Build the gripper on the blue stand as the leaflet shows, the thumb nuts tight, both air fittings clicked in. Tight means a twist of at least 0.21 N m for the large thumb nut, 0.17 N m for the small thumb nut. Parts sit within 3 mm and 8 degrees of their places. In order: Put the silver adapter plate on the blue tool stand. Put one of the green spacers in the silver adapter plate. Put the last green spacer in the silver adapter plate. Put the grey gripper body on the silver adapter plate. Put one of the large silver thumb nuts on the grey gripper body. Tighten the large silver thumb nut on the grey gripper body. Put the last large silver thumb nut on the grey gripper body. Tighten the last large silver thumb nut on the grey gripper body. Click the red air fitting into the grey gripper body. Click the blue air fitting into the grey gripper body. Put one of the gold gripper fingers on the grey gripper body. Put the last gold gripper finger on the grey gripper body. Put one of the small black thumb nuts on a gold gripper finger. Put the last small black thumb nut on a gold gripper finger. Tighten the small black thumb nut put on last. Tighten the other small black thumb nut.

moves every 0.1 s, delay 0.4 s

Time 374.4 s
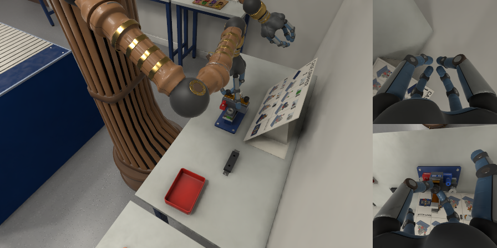C551 R546673440503599485598500521019t500481679i617500676m501520678r378500675e497603357 L631653514579561491533470590019t500519679i520500679m500481679r481500679e539588615

R498499498501450500500t500498500i511500494r491500494e498471484
R498499499501452500500i511500494r491500494
R498499498501454500500t500499501i512500492r489500492
R498499498501455500500i512500491r490500492e497476489
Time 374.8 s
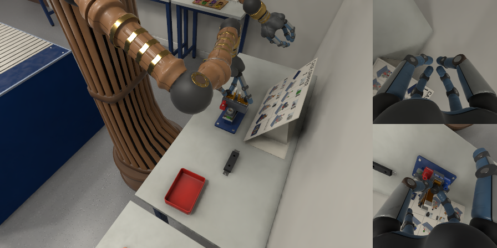C551 R546672440512599490560501580024t500478678i620500675m500522678r376500674e498589350 L631653514579561491533470590019t500519679i520500679m500481679r481500679e539588615

R499499499501469500500i512500491m500501501r490500492
R498499499500487500500i509500493r491500493
Ri506500495r494500495
Rr497500497
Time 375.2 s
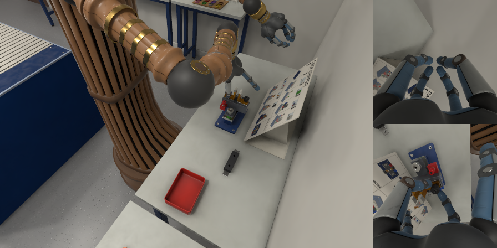C551 R546673439515599501491500600028t500476679i633500668m500523678r366500667e497578344 L631653514579561491533470590019t500519679i520500679m500481679r481500679e539588615

R499499500501501500500t500501500i502500498m500499500r498500498
Rt500505500m500495500
R499500499500501500500t500505500
Rt500505500m500494500r497500497
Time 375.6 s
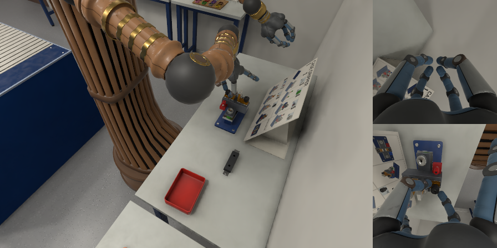C551 R546672439515599504471500596029t500476679i644500659m500525679r356500660e497576343 L631653514579561491533470590019t500519679i520500679m500481679r481500679e539588615

R498500500500501500500t500501499m500498499
R498499500500502500500t500504497i498500502m500493496r499500499
R499499499500502500500t500508495i493500506m500488493r502500502
R499499500500515500500t500510495i492500506m500485492r506500505
